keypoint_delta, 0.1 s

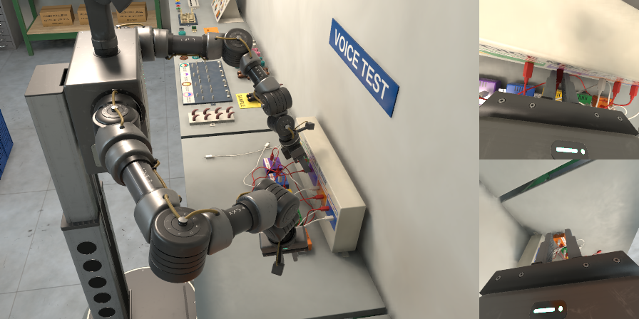R 130 874 736, 20 94 28, -98 21 0, 24. L 241 950 1206, 49 87 -4, 15 -13 -98, 12. Base. Camera 1086, 0 60 80, 100 0 0

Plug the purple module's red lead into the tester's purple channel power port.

R499500500 L498499499497501513501498490 B500500500
